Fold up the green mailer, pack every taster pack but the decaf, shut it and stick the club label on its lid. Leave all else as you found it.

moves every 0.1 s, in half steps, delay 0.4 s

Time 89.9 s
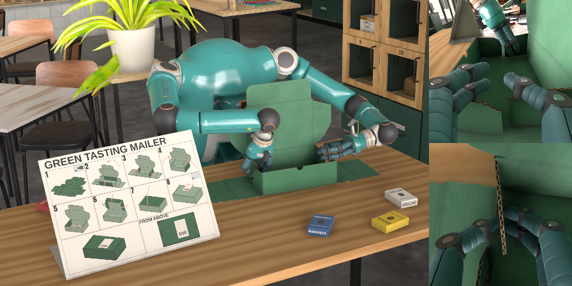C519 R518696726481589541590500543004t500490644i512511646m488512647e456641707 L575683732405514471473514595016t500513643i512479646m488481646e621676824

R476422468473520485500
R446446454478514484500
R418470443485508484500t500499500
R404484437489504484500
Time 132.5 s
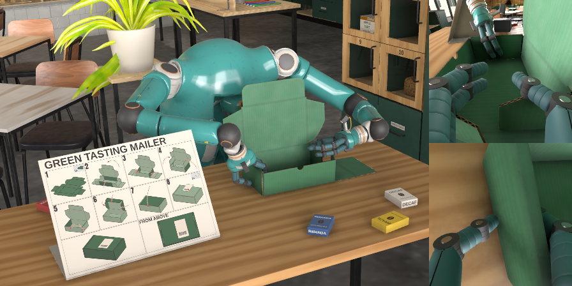C519 R516698717526583549591462516025t500488645i512525647m488534646e430639708 L570682738407514466468511594030t500524645i512476646m488476646e622677833

R509498503492490523500t500503499i500497499m500494500
R507502502494490521500m500493500
R507502502494492516500m500493500
R505502503495494510500t500506498m500493500 Lt500499500i500501500
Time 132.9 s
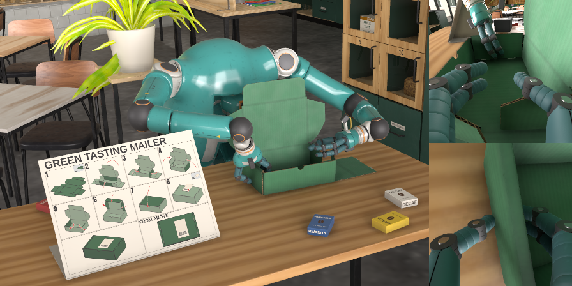C519 R517697718510588547595478523028t500485645i512526646m488534646e440636707 L571682738407514466468511594032t500526645i512476647m488476646e622677833

Ri500498500m500494500 Lt500496499i500503499m500503499
Rt500507498i500499500m500494500 Lt500493498i500506499m500506499
Rt500508498i500499501 Lt500493498
Ri500497501m500496500 Lt500496500i500502500m500503500
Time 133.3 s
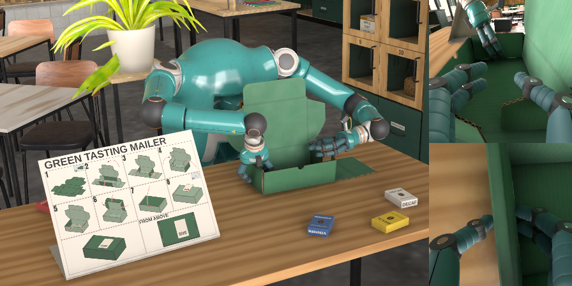C519 R518697718496590543595490529025t500484646i512525645m488527646e447635706 L571682738407514466468511594033t500526645i512476647m488476646e622677833

Rt500507497i500497500 Lt500500501i500499500m500500501
Rm500497499 Lt500502501i500498500m500498500
Li500498500
Lt500502500i500498500m500499500
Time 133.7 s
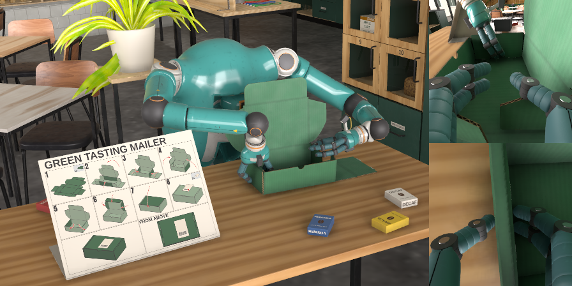C519 R518697718496590543595491529020t500486645i512523646m488523646e448635706 L571682738407514466468512594021t500519644i512481646m488480646e622677833

Rt500506498 Lt500502501
Lt500502501i500498501m500499501
Lt500502501
Rm500499500 Lt500502500m500499500
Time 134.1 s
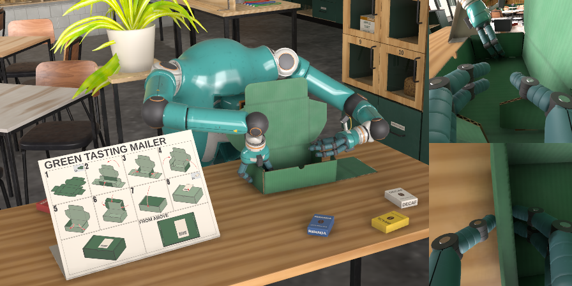C519 R518697718496590543595491529017t500487645i512521646m488522646e448635706 L571682738407514466468512594025t500521644i512479646m488478646e622677833

hold
hold
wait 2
Rt500506497
hold
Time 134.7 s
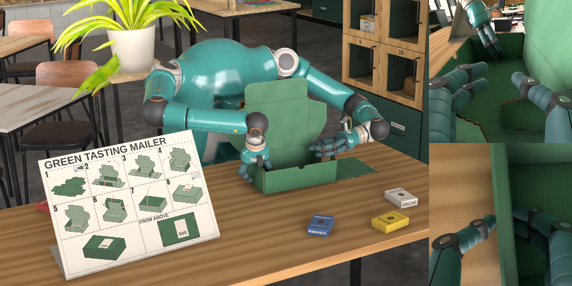C519 R518697718496590543595491529017t500488645i512521646m488522646e448635706 L571682738407514466468511594028t500523645i512477647m488477646e622677833

Rm500500499
hold
R504500499
hold
Rt500505498m500499500
hold
Rm500499501
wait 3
Ri500499500
hold
Rt500505499
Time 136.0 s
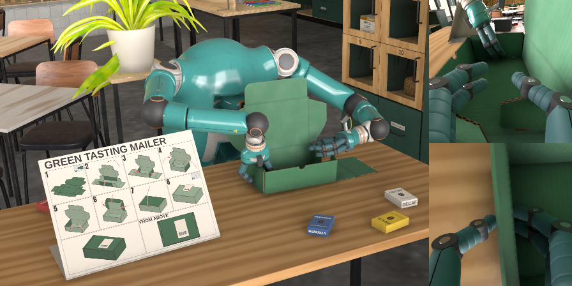C519 R518697718496590543595491529017t500488645i512521646m488523646e448635706 L571682738407514466468511594029t500523645i512477647m488477646e622677833

hold
Rm500499499
Rt500504499i500500501m500499500
R502502499501500502500t500511495i500492498m500491498
R500502500501498502500t500521489i500484494m500483494
R500502500499498502500t500526485i500480492m500479492
R500502500499498502500t500522487i500485494m500485494
R499502498499498504500t500522487i500485494m500486495
R498502499499498504500
Ri500484494
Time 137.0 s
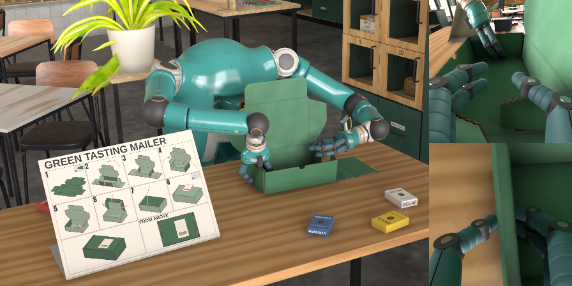C519 R517697718494590543595492530004t500493643i512515644m488515644e448635706 L571682738407514466468511594029t500523645i512477647m488477646e622677833

R498502499500500500500m500485495
R498502499503502495500
R498500499503506491500
R497500497505508488500e473498500
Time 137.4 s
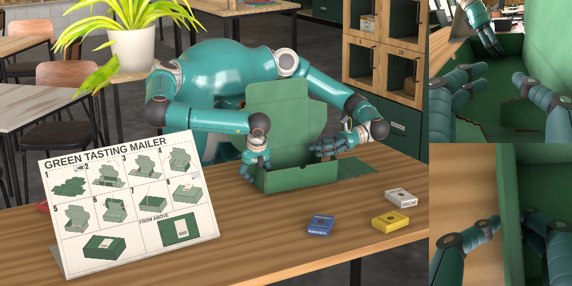C519 R517697718492591542595494531003t500494643i512515644m488515644e449635706 L571682738407514466468511594029t500523645i512477647m488477646e622677833

R497500497506508486500i500482493
R498500499505504490500
hold
R499500498t500520488i500481492m500483493
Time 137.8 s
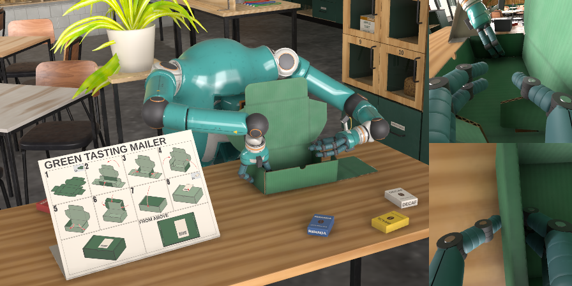C519 R517698718497590543595489529003t500495643i512515645m488515644e445635706 L571682738407514466468511594029t500523645i512477647m488477646e622677833

hold
hold
R499500498503506489500
R498500499506510479500t500518489i500482492m500484494
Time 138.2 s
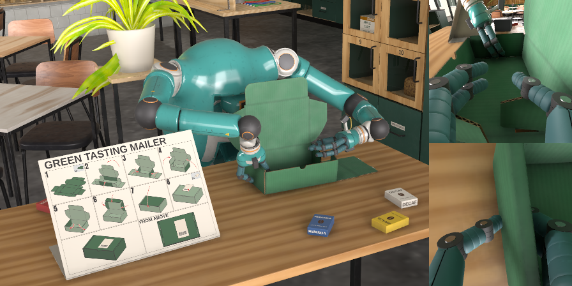C519 R517698718504589546595483526003t500495643i512516645m488516645e443635706 L571682738407514466468511594029t500523645i512477647m488477646e622677833

R498500499508512477500
R499498496508512479500t500517490i500483493m500485494
R501496496508512477500i500485494m500487495
R501498496508512479500i500487494m500489496
R501506496507510483500i500489495m500490497
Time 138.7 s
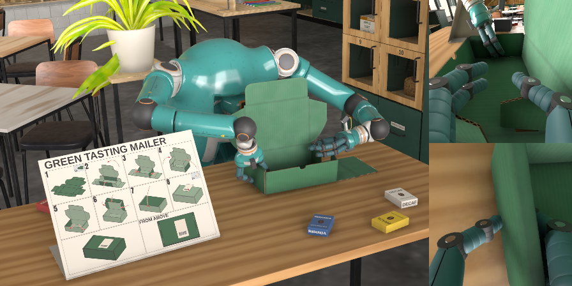C519 R516698718513587548594475522004t500494643i512515645m488515645e436637707 L571682738407514466468511594029t500523645i512477647m488477646e622677833

R501512496
R501518496i500490495m500491498
R501522496
R501524496i500489495m500488496
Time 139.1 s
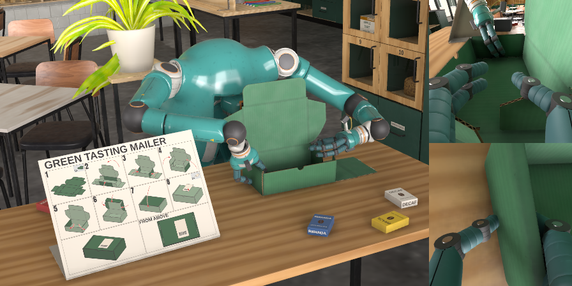C519 R516698718523584549592465517005t500490644i512512645m488513644e432639708 L571682738407514466468511594029t500522645i512477647m488476646e622677833

R501524496
hold
hold
R501526496509510489500t500517492i500492496m500492498
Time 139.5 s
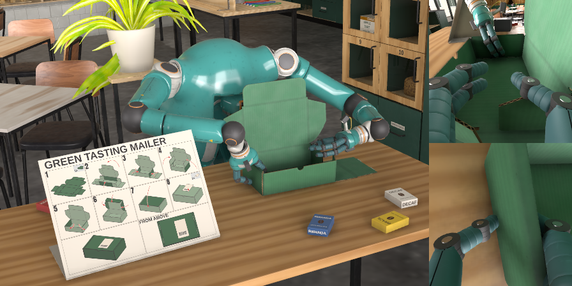C519 R516698718523584549592465518006t500491644i512513645m488514644e432639708 L571682738407514466468512594028t500522645i512477647m488476646e622677832

R501528496t500515494i500494497m500494499
R499530496509510489500t500513495i500496498m500495500
R499532496509510489500t500512496i500497499m500495500
R501534496t500510497i500497499m500494500
R501534496508508493500i500497499m500493499
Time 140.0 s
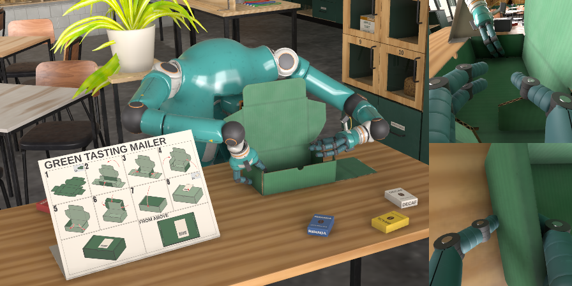C519 R516698718524584549592464518006t500490644i512513645m488515643e431639708 L571682738407514466468511594028t500522645i512477647m488476646e622677832

Rt500509497i500497499m500493499
R499534496510510491500
R499534496510510493500t500509497i500497499
R499534496510508497500
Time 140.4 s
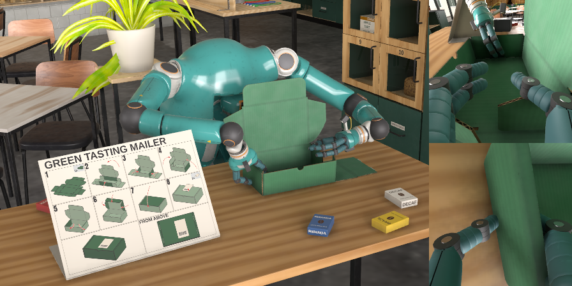C519 R516699718525584549591462517010t500490644i512515646m488520645e431640708 L571682738407514466468511594028t500522645i512477647m488476646e622677833

hold
hold
hold
R499532498511508495500t500513495i500493497m500488498
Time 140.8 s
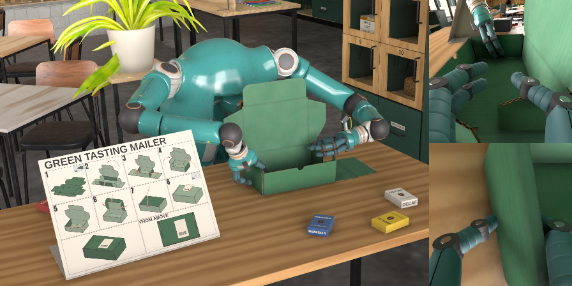C519 R517699718526584548591462517012t500489644i512516646m488521645e430640709 L571682738407514466468511594028t500522645i512477647m488476646e622677833

R499532496510508493500t500515494i500491496m500486497
R497532497512510490500t500516494
R497532497512510490500i500492497
hold
R499532496511508495500
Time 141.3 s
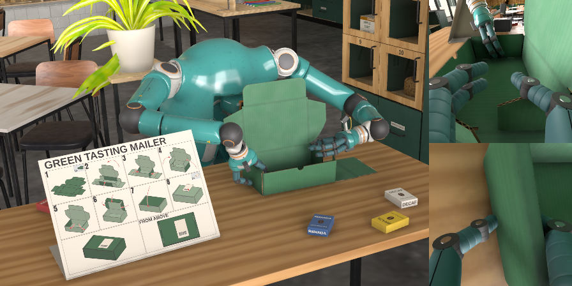C519 R517699718527583548591461517012t500489644i512515646m488521645e430640709 L571682738407514466468511594028t500522645i512477647m488476646e622677833

R499532496512510492500
R497532497
hold
hold
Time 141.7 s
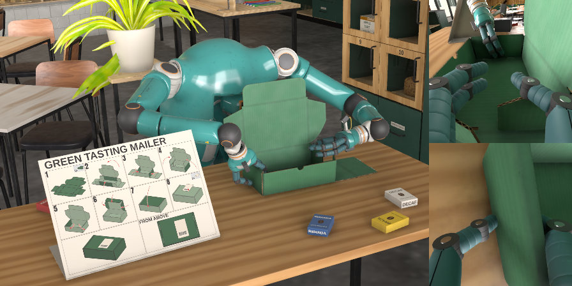C519 R517699718528583548590460517011t500489644i512514645m488520645e429640709 L571682738407514466468511594028t500522645i512477647m488476646e622677833

hold
R497534497t500515494i500494497m500489498
R497536497514510490500t500513495i500495498m500490499
R497538497513512488500i500496499
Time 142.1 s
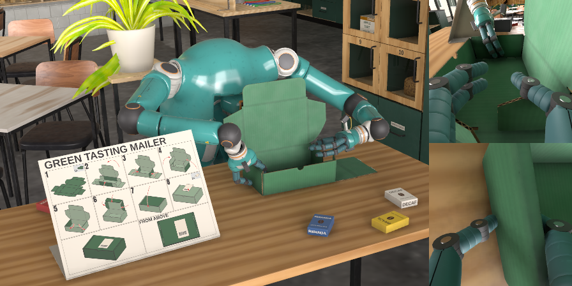C519 R517699718528583548590460516011t500489644i512514645m488520645e429640709 L571682738407514466468511594028t500522645i512477647m488476646e622677833

R497538497513512488500t500512496m500490499
R497540497512510492500i500496498
Rt500512497m500489499e489520505
hold
R497540497514512490500t500511497i500495498
hold
